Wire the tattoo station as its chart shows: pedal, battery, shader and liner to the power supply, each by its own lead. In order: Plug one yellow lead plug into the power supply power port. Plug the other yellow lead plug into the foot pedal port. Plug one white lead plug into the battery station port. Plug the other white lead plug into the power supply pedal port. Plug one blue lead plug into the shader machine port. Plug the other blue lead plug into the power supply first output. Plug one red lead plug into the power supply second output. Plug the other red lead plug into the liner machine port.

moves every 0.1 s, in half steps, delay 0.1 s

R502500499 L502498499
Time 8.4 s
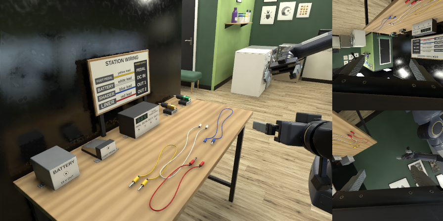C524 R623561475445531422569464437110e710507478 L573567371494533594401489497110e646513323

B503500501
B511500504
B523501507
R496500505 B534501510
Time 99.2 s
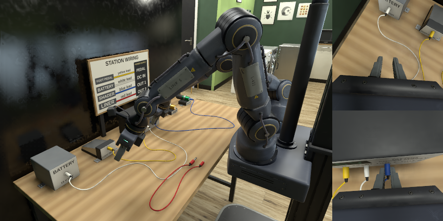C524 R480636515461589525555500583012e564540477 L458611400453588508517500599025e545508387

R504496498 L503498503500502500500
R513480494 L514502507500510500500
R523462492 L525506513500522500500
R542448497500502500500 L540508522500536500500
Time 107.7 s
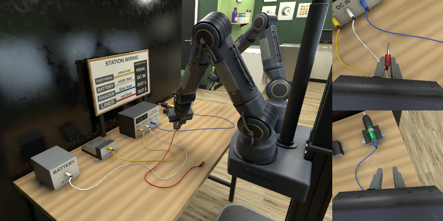C524 R572611597469588536575500566024e621506528 L511626483486589543595500532013e535510414

L478500580500452500500e555500629
L474506590501446502500e567514641
L473512593501446502500e564530636
L472518591501450502500
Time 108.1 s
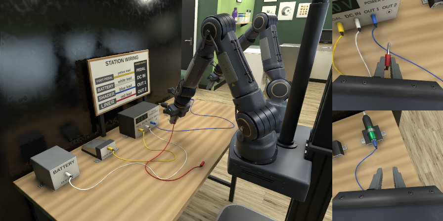C524 R572611597469588536575500566024e621506528 L506627500472589535578500563013e546510441

L470526570500464500500
L469536549500478500500
L473534529502488499500
L480526515
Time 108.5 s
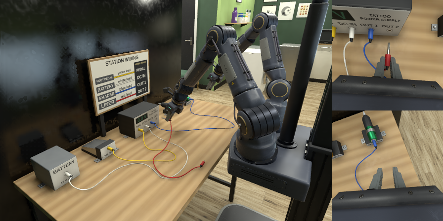C524 R572611598469588536575500566024e621506528 L499632517462589526557501582013e552520462

L491512504
hold
hold
hold
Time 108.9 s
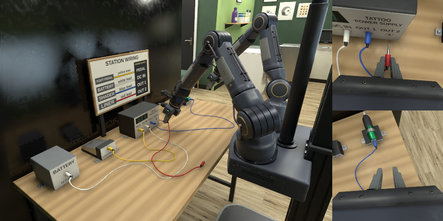C524 R572611597469588536575500566024e621506528 L497636519462589526556500583013e550523465

hold
L491498504
L481498511
L479500512
L482500508
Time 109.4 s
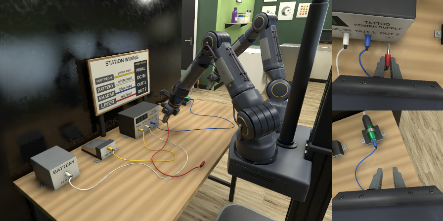C524 R572611597469588536575500566024e621506528 L495636520462589526556500583013e549524465

L485498506
L489498505
L495498502
hold
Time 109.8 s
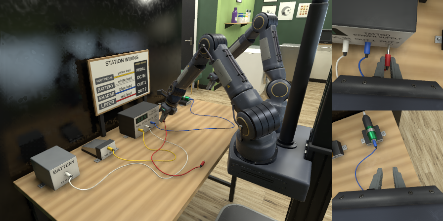C524 R572611597469588536575500566024e621506528 L491636522462589526556500583013e546526465

hold
L500498500
L498498501
L491498504
L486496508
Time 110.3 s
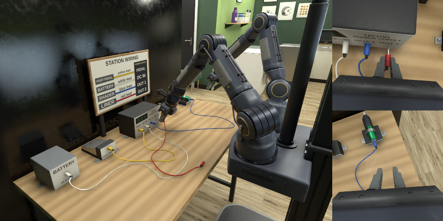C524 R572611597469588536575500566024e621506528 L491636523462589526556500583013e545526465

L481496513
L476498515
L476498515
L474496516
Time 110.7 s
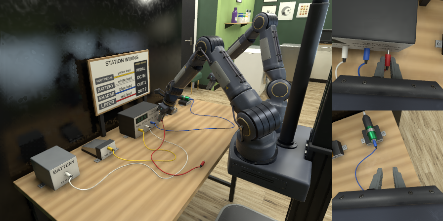C524 R572611597469588536575500566024e621506528 L488636524463590524556500583013e543528465

hold
L490496507
hold
hold
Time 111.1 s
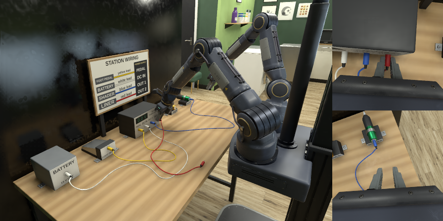C524 R572611597469588536575500566024e621506528 L486636526463590524556500583013e541529465

L498496501
L504496498
L505496496
hold
hold
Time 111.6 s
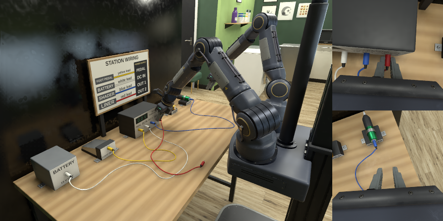C524 R571611598469588536575500566024e621506528 L486636526462589526556500583013e542529466

L502496499500500500510
L500496500500500500512
hold
hold
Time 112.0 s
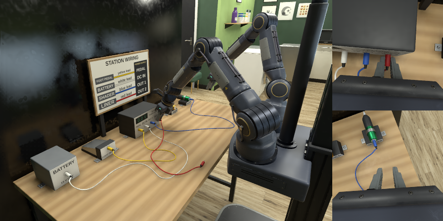C524 R572611597469588536575500566024e621506528 L486636526462589525556500583013e542529466

hold
L502496495
L509482492
L519464483500502500500
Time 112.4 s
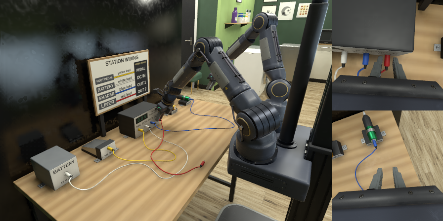C524 R572611597469588536575500566024e621506528 L486635526462589526556500583025e543528465

L533450461500510500500
L542450438500522500500
L545470419500534500500
L544492406500544500500
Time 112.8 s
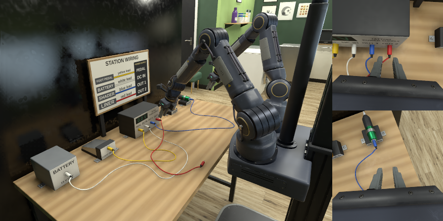C524 R572611597469588536575500566024e621506528 L493626518464589529562500578025e545518456

L546500401500548500500
L546500397500550500500
L546500397500550500500
L545500399499550498500
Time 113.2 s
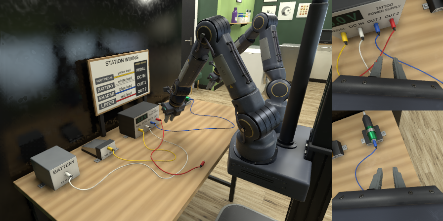C524 R572611597469588536575500566024e621506528 L502626498476589539585500552025e538511432

L544500406499546498500
L541498410500544500500e486512379
L540498412500542500500e501512393
L540500412500542500500e513512400
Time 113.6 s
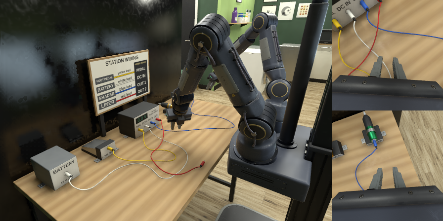C524 R571611597469588536575500566024e621506528 L512625475492589545599501516025e532512398

L542502407499544498500e525508413
L546504401499548498500e538502427
L545506399502550499500e540498443
L545510399502550499500e539498454
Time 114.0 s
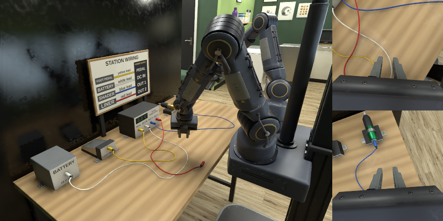C524 R571611597469588536575500566024e621506528 L520626457506589545599500487025e537513385

L545512399500548500500e535498465
L541514405498544501500
L535512421497538499500
L525510443499528498500
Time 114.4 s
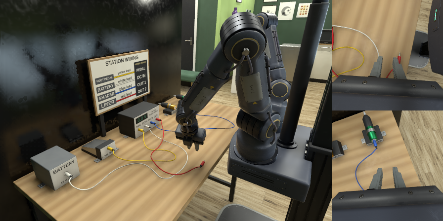C524 R572611597469588536575500566024e621506528 L529628436521589541589501454025e545512377

L514506463500516500500
L507504482
L504500494498502501500
L502500499
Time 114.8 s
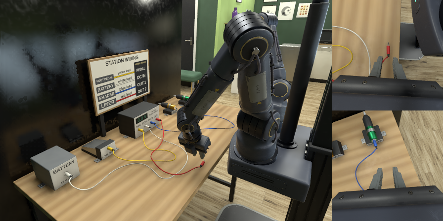C524 R571611597469588536575500566024e621506528 L532630427527589538581500442025e547512375

hold
L503506503500496500500
L512522508500488500500
L520542515500484500500
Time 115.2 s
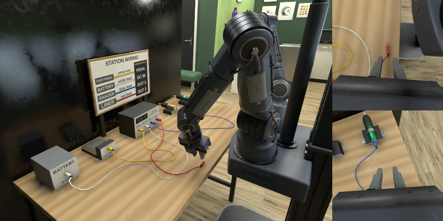C524 R572611597469588536575500566024e621506528 L533631428526589538583500444025e546513375

L521558523500486500500
L520558526500492500500
L516544521
L510528513
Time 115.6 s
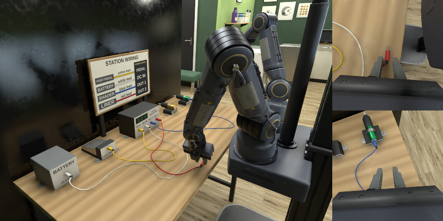C524 R571611597469588536575500566024e621506528 L537643432523589540587500451025e531523373

L506512504
L503502501
hold
L502500499500500500476
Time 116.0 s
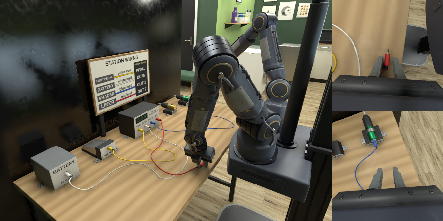C524 R572611597469588536575500566024e621506528 L538646434523589540587500451025e529524374

hold
hold
hold
hold
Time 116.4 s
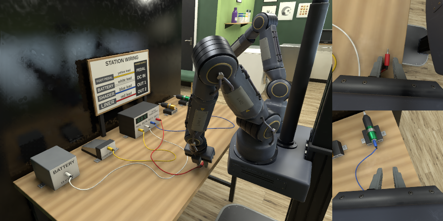C524 R571611597469588536575500566024e621506528 L538646434523589540587500451025e529525374

hold
hold
hold
L499492498
L498480495
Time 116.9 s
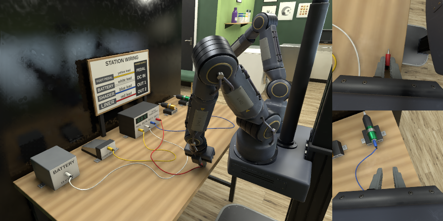C524 R571611597469588536575500566024e621506528 L538646434523589540587500451011e529525374

L496466491
L497452488
L497450488
L496460491
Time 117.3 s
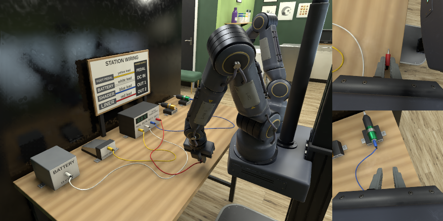C524 R572611597469588536575500566024e621506528 L537636431523589540587500451011e541516374

L498476495
hold
L501498497
hold
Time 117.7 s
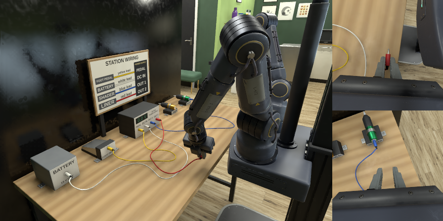C524 R571611597469588536575500566024e621506528 L536633431523589540587500451011e545514374

hold
L501492522500492500500
L499486546500484500500
L498480575500476500500
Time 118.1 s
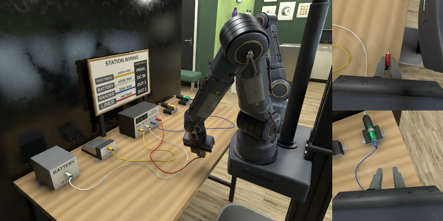C524 R571611597469588536575500566024e621506528 L536632435521589541590499456011e544513376

L496478596501470502500
L496478600501468502500e471496543
L496480596502468499500e468498547
L496484589502470499500e472496556
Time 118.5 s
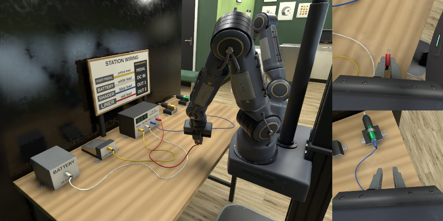C524 R571611597469588536575500566024e621506528 L535628453512589544597500475011e541512383

L496488580501474502500e479492566
L498490575501476502500
L497492571502476499500
L496496570502476499500
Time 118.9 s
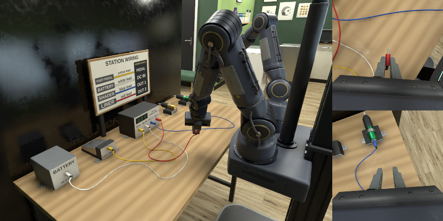C524 R572611597469588536575500566024e621506528 L534626473502589546600500496011e537509402

L497496567500476500500e521484591
L499496572501476502500e531486596
L498498580501472502500
L496498591500470500500
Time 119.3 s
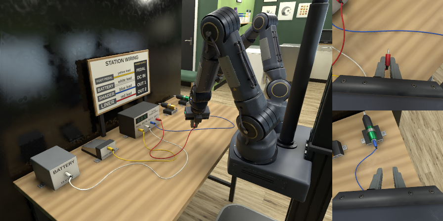C524 R572611597469588536575500566024e621506528 L533626489493589545599500515011e543506423

L496498600500466500500
L496498605500464500500
L496498609501464502500
L495498607503464501500
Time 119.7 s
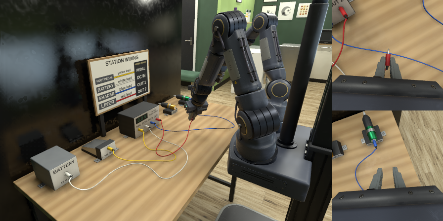C524 R572611597469588536575500566024e621506528 L532626509483589542593500537011e554507441

L497502606502464499500
L497506606500464500500e549546587
L495512607500462500500
L494516605501464502500
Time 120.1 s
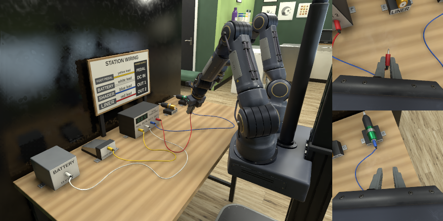C524 R572611597469588536575500566024e621506528 L531627536471589535577500564011e569518466

L494522601503466501500
L492526602503466501500
L482526589500472500500
L471524572500482500500
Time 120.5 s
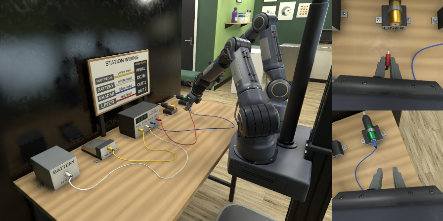C524 R572611597469588536575500566024e621506528 L530632556464589528561500579011e575531478

L464518547502490499500
L469510524
L482502508
hold
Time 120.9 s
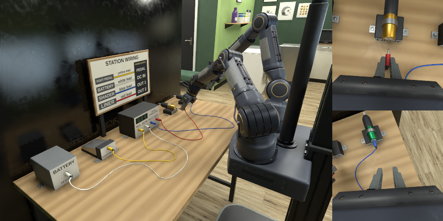C524 R572611597469588536575500566024e621506528 L524636565462589525555500583011e571544486

hold
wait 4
L498496496
hold
hold
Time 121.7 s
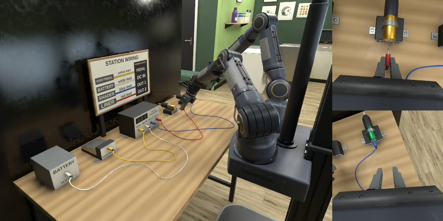C524 R572611597469588536575500566024e621506528 L523636565462589525556500583011e570545486

hold
L493500503
L484500509
L481500511
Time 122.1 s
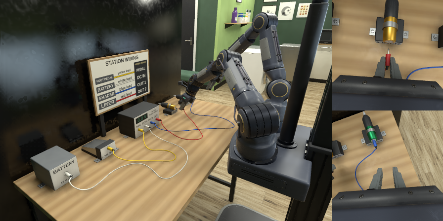C524 R572611597469588536575500566024e621506528 L522636566462589525556500583011e570545487

L484498509
L488498507
L489498505
L492498501
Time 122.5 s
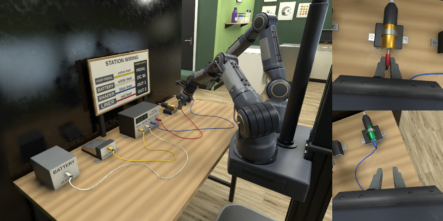C524 R572611597469588536575500566024e621506528 L519636568462589525556500583011e567548488

hold
L498498501
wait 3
L496498502
L491498504
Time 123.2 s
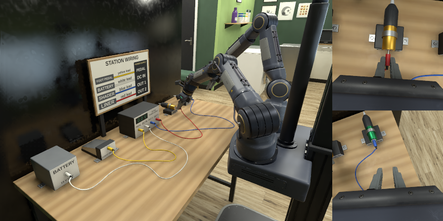C524 R572611597469588536575500566024e621506528 L518636568462589525556500583011e566549488

L486498508
L484498509
L483498510
L483498510
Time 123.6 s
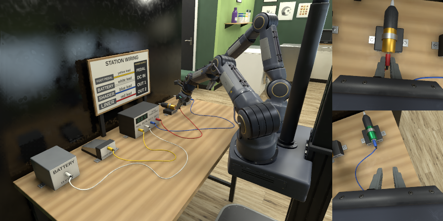C524 R572611597469588536575500566024e621506528 L517636569463590524555501583011e564551488

hold
hold
L497498499
L505498496
hold
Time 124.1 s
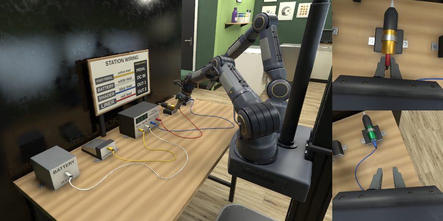C524 R572611597469588536575500566024e621506528 L516636570463590525556500583011e564551488

hold
L504496494
hold
hold
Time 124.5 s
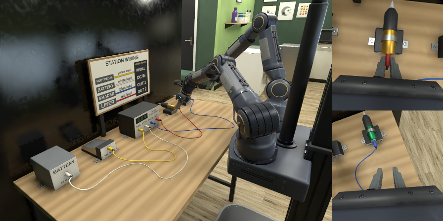C524 R572611598469588536575500566024e621506528 L516636570462589526556500583011e564550488

L503496497500500500510
L501496497500500500513
hold
hold
hold
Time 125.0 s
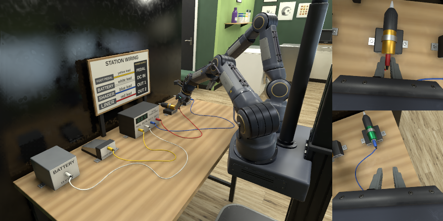C524 R572611597469588536575500566024e621506528 L516636570462589526556500583019e564550488

L501496497
L508482492
L518464486
L527444473
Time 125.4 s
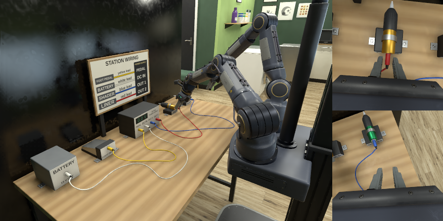C524 R572611598469588536575500566024e621506528 L517633569462589526556500583024e566547487

L534428459500500500526
L534424439
L531434427
L528442429
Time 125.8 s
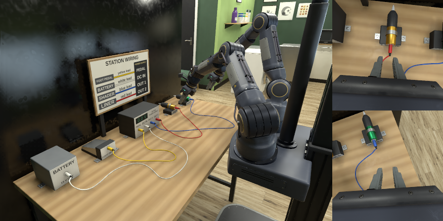C524 R572611597469588536575500566024e621506528 L523621561462589526556500583024e571533480

L524452439
L517464455
L510476469
L504488483
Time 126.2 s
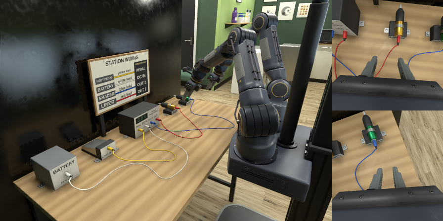C524 R572611597469588536575500566024e621506528 L528610548462589526556500583050e576519468

L501496493
hold
L501498497
hold
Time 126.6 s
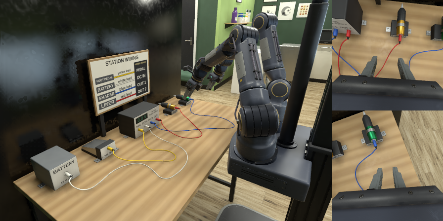C524 R572611598469588536575500566024e621506528 L528609547462589526556500583050e576519467

hold
hold
hold
hold
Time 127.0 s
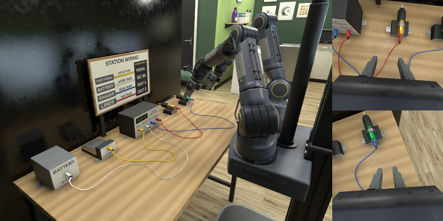C524 R572611597469588536575500566024e621506528 L528609546462589525556500583050e576519467

hold
hold
hold
hold
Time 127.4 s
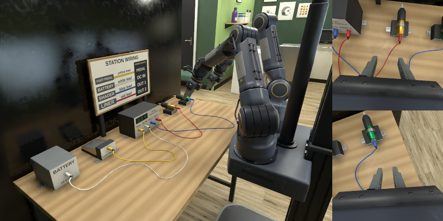C524 R572611597469588536575500566024e621506528 L528609546462589525556500583050e576519467

done
